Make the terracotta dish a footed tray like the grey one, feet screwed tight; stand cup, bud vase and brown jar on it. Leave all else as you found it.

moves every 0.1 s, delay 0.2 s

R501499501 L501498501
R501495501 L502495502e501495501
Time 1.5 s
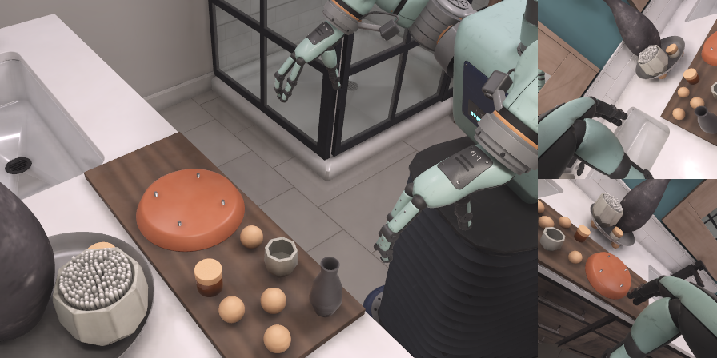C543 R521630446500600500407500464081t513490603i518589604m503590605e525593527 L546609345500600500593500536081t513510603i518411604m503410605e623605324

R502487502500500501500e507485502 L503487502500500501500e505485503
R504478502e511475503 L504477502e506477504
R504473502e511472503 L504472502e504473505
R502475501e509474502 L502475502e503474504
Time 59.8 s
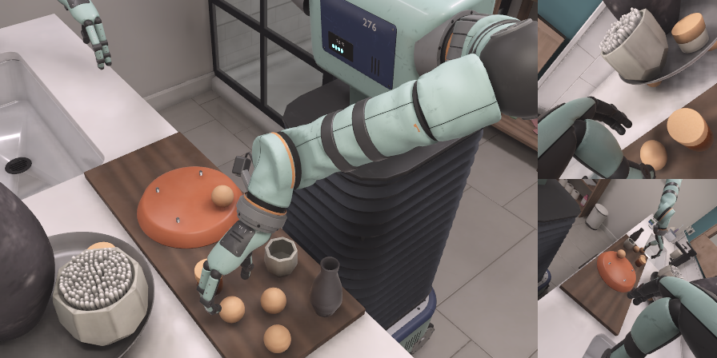C543 R423628474500600500556500417081t513490603i518589604m503590605e447583552 L491657362500600500566500575052t513493604i517428605m503428605e568571366

L502518499
L502519499t500497500i500503500m500503500
L501517500t500491500i500509500m500508500
L501512501t500488500i500512500m500512500
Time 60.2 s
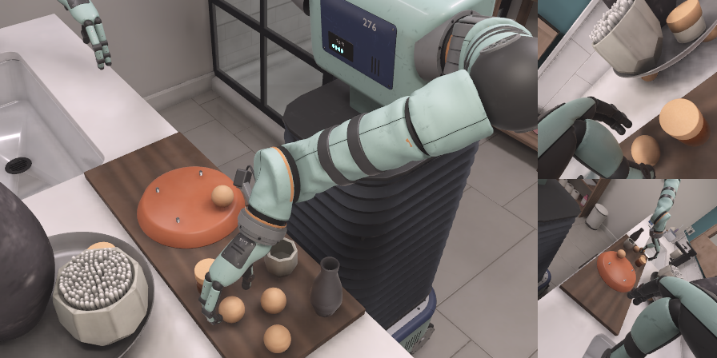C543 R423628473500600500556500417081t513490603i518589604m503590605e447583552 L491665362500600500566500575049t513492604i517430605m503430605e566576364

L501506501t500495500i500503500m500501500
Lt501485498i500509499m500504499
Lt502475492i500516496m500507497
Lt501481495i500513497m500507498
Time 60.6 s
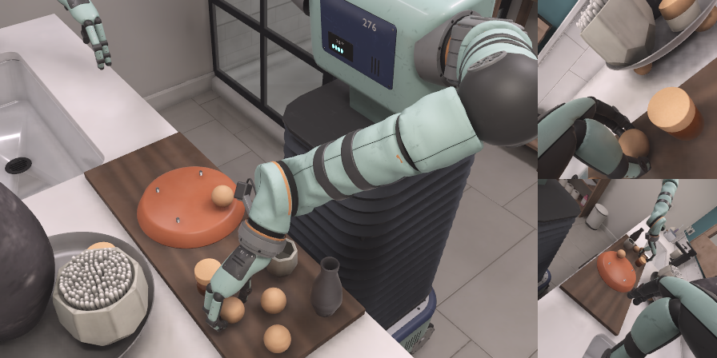C543 R423628474500600500556500417081t513490603i518589604m503590605e447583552 L491668362500600500566500575032t513481604i518438605m503437605e564578364

Lt501482495i499514497
Lt502481494i499515496m501507498
L502497500t502478493i499518495m501510498
L502489500500499500500i499517496
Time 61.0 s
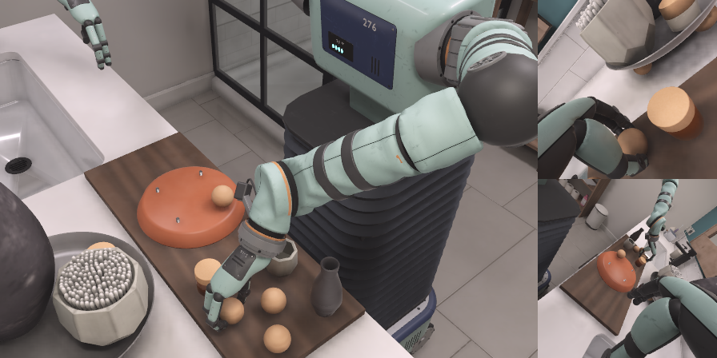C543 R423628473500600500556500417081t513490603i518589604m503590605e447583552 L491668362500600500566500575030t513480604i518438605m503437605e564578364

L501479501m500509498
L498468505500497500500e501479509
L495463512500495500500t502480494i500514496m500507498
L488470524500491500500
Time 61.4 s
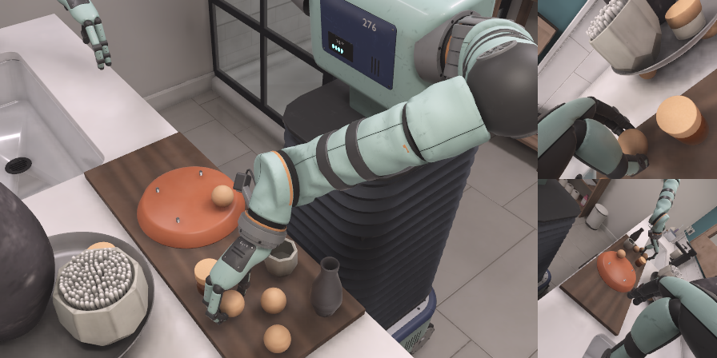C543 R423628473500600500556500417081t513490603i518589604m503590605e447583552 L491660363500600500564500577030t513481604i517439605m503438605e566573366

L481482535500488500500t502482495i500513497
L477492541500487500500t502480494i499514496
L476498543500486500500t502479494i499515496
L476500543500486500500
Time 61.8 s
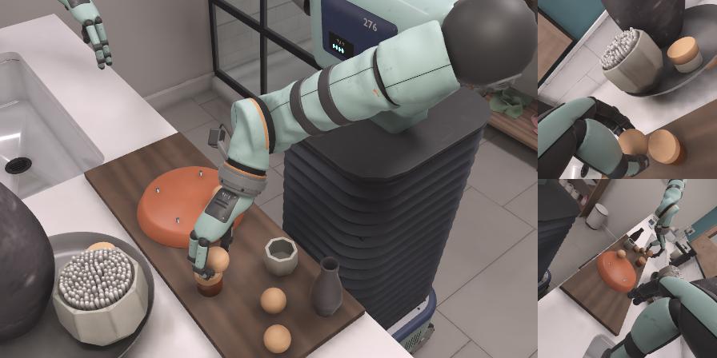C543 R423628474500600500556500417081t513490603i518589604m503590605e447583552 L483651376500600500550500586030t513481604i518439605m503438605e553565375

L477500542500487500500
L480500539500488500500i500514496
L483500534500489500500
L488500525500492501500
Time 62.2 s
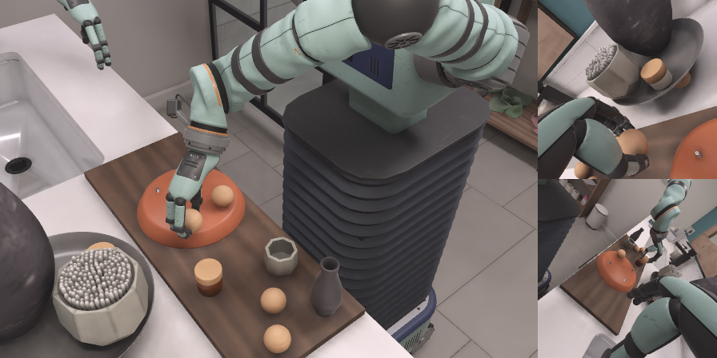C543 R423628474500600500556500417081t513490603i518589604m503590605e447583552 L471652397500600500529500596030t513481604i518439605m503438605e535564392

L492499516500495501500
L497498507
hold
hold
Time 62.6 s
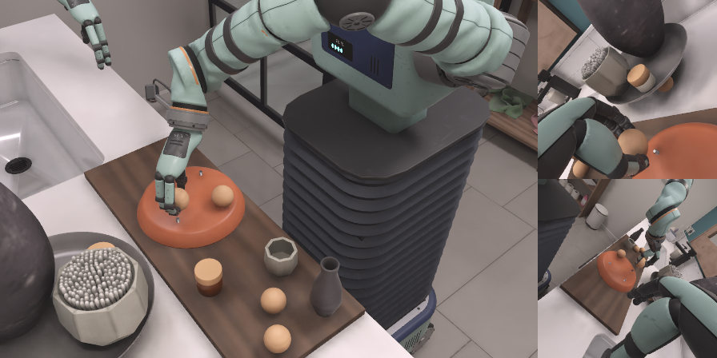C543 R423628474500600500556500417081t513490603i518589604m503590605e447583552 L467652403500600500523500597030t513481604i518439605m503438605e529565400

L501499500
L501500500500499500500
L500506500
L499512500
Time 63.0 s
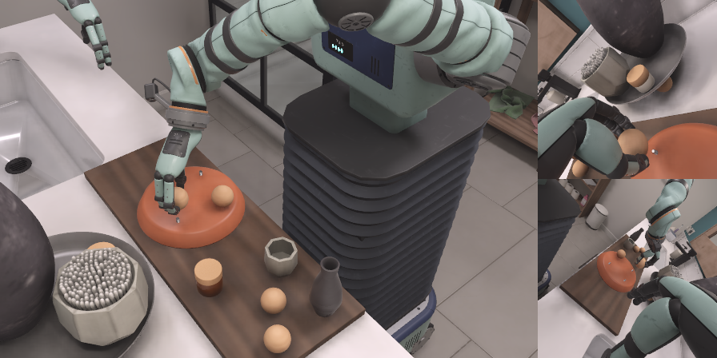C543 R423628474500600500556500417081t513490603i518589604m503590605e447583552 L467653403500600500522500598030t513481604i518439605m503438605e528565400

L499512500
L500510499
hold
L502500500
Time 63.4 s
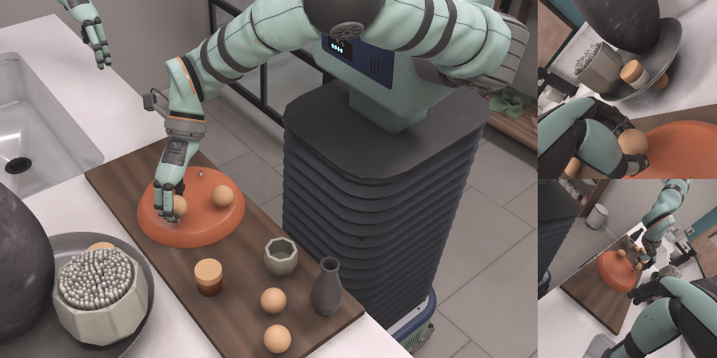C543 R423628474500600500556500417081t513490603i518589604m503590605e447583552 L466658403500600500522500598030t513481604i518439605m503438605e526569400

hold
hold
hold
L502499500
L502500500
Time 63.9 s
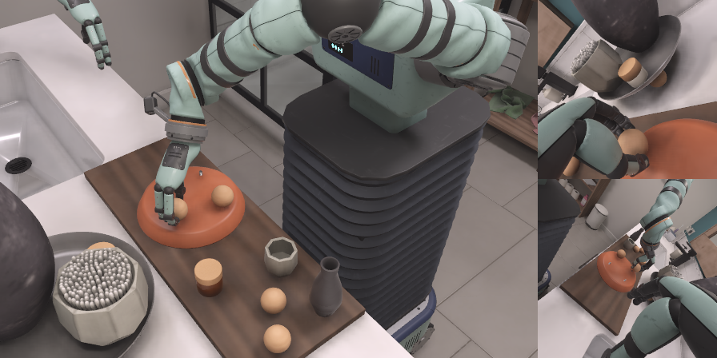C543 R423628474500600500556500417081t513490603i518589604m503590605e447583552 L467659403500600500522500598030t513481604i518439605m503438605e526569400

L502500500
L502501500
L501501500
L501501500
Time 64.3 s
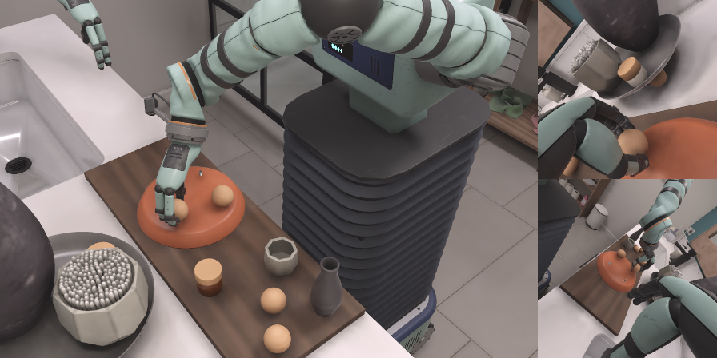C543 R423628474500600500556500417081t513490603i518589604m503590605e447583552 L467660403500600500522500598030t513481604i518439605m503438605e526570400

L502501500
L502502500
L501502500
L501501500
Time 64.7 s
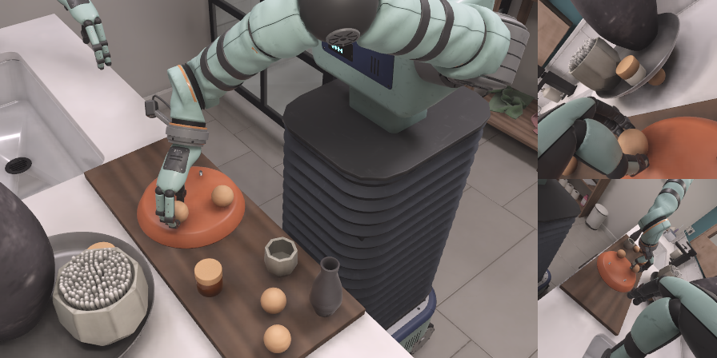C543 R423628474500600500556500417081t513490603i518589604m503590605e447583552 L467661403500600500522500598030t513481604i518439605m503438605e525570400

L502500500
hold
hold
L502500500500512500500
L502500500500526500500
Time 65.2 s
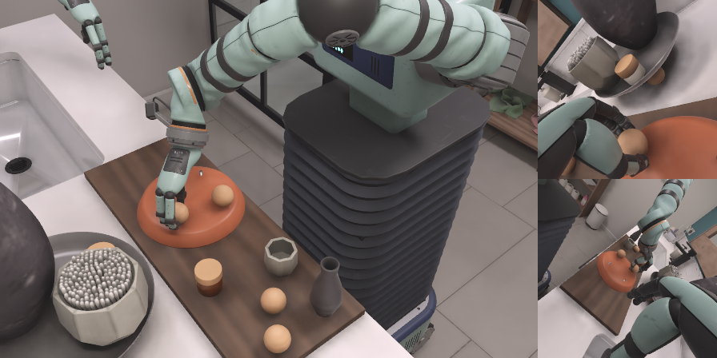C543 R423628474500600500556500417081t513490603i518589604m503590605e447583552 L467661403500600500522500598030t513481604i518439605m503438605e525571400

L502500500501538500500
L502500500501547500500e524508461
L502500500500551500500
L503500501500552500500
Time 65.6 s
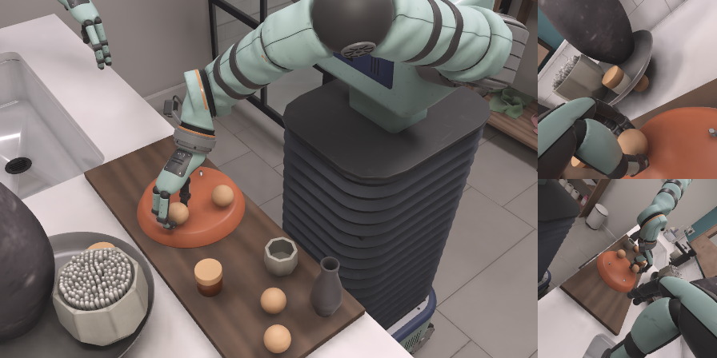C543 R423628474500600500556500417081t513490603i518589604m503590605e447583552 L467661403500600500562500579030t513481604i518439605m503438605e533571388

L503500500500552500500e527510470
L503501500500550500500
L503501500501542500500
L502500500501533500500t502478493i499515496m501508498e503500498
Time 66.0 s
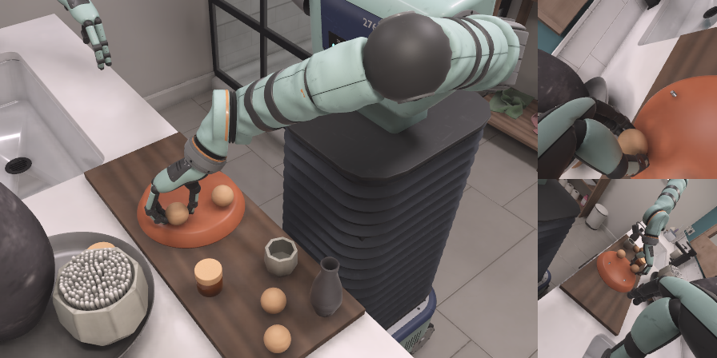C543 R423628473500600500556500417081t513490603i518589604m503590605e447582552 L467661403501600499599500513030t513481604i518439605m503438605e544574375

L501500500500528501500e509523483
L501501500500531501500
L502501499500539500500
L503500499500545499500
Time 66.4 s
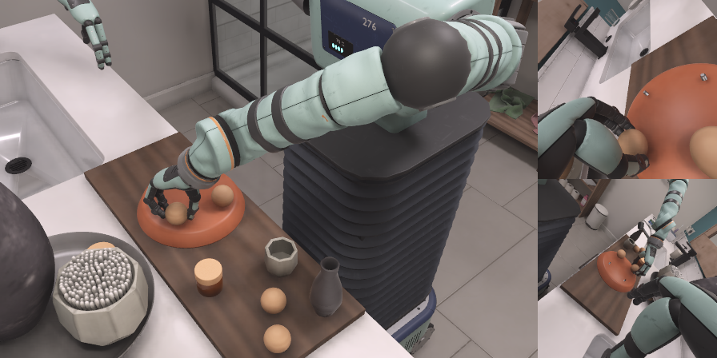C543 R423628474500600500556500417081t513490603i518589604m503590605e447583552 L467661403500600499593500463030t513482604i518440605m503439605e549583369

L503500499501549500500
L502500499501551500500t502479494i499514497m501507498
L502500500501552500500e468541522
L502500500500550500500t501485497i499510498m500505499e464540530
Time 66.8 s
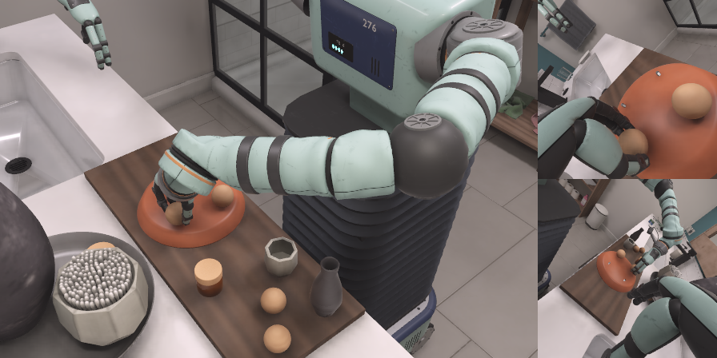C543 R423628474500600500556500417081t513490603i518589604m503590605e447583552 L468661402500600499548499412030t514481604i518439605m503439605e545604367

L502500499500541500500t500495499i500503499m500501500e468528531
L502500500500530500500t499500500i501500500m500499500e474517527
L502500501500516500500t499501500i501499500m500499500
L502499501499501500500t499501500i500498500m500498500
